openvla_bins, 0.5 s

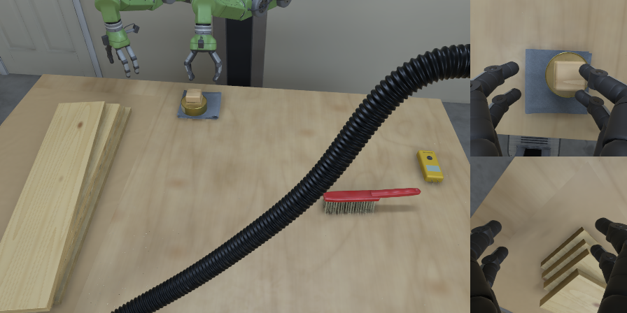R -424 -348 1409, 0 70 72, 66 54 -52, 109, tips 18 -63 146, 18 62 146, -18 63 146, -18 -62 146. L -116 -294 1358, -2 93 37, -100 -4 4, 69, tips 18 43 146, 18 -43 147, -18 -43 146, -18 43 146. Camera 1784, 0 -69 -72

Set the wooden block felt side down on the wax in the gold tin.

128 128 128 128 128 128 220 128 128 128 128 128 128 128 128 128 128 128 128 169 111 115 128 128 128 142 128 128 128 128 128 128 128 128 128 128 128 128
